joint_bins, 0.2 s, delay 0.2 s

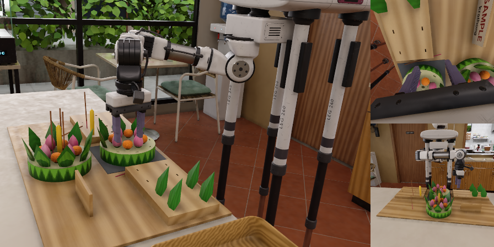R joints 29 99 -85 95 -80 95 -29, 738 172 138, -1 -2 -100, 99 10 -2, 58. Torso joints 628. Base. Camera 1108 1036 517, -50 -79 -34, -85 52 6

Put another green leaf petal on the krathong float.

118 132 123 124 132 122 207 134 128 128 128 128
